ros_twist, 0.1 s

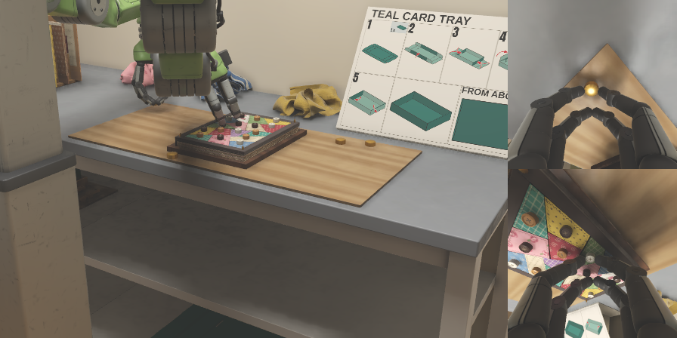R 527 43 59, 25 -26 -93, 67 74 -3, 12, tips 18 -17 147, 18 11 146, -18 8 146, -18 -7 147. L 601 317 37, -11 -11 -99, 71 -71 0, 19, tips 18 15 147, 18 -19 147, -18 -7 146, -18 7 146. Base. Camera -603 -763 476, 78 51 -37, 55 -84 0

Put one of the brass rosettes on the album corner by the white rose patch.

right_twist: {linear: {x: -0.001, y: 0.000, z: 0.019}, angular: {x: 0.00, y: 0.00, z: 0.00}}
right_gripper: {position: 0.017}
right_thumb: {thumb_x: 0.000, thumb_y: -0.022, thumb_z: 0.001}
right_index: {index_x: 0.000, index_y: 0.000, index_z: 0.000}
right_middle: {middle_x: 0.000, middle_y: 0.014, middle_z: -0.001}
right_ring: {ring_x: 0.000, ring_y: -0.020, ring_z: 0.001}
left_twist: {linear: {x: 0.005, y: -0.050, z: 0.077}, angular: {x: 0.00, y: 0.00, z: 0.00}}
left_gripper: {position: 0.004}
left_thumb: {thumb_x: 0.000, thumb_y: 0.000, thumb_z: 0.000}
left_index: {index_x: 0.000, index_y: 0.000, index_z: 0.000}
left_middle: {middle_x: 0.000, middle_y: 0.000, middle_z: 0.000}
left_ring: {ring_x: 0.000, ring_y: 0.000, ring_z: 0.000}
cmd_vel: {linear: {x: 0.000, y: 0.000}, angular: {z: 0.00}}
